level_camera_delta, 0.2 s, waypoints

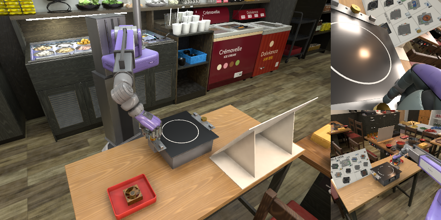R -53 553 650, -1 100 -1, 97 1 -22, 18, tips 15 22 122, 15 73 123, 7 36 86, -8 31 77, -18 32 69. Base. Camera 668, 0 54 84, 100 0 0

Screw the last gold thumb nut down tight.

R500500499501437500499t501500500i500500500m500500500r499500499l500500502 B500500500
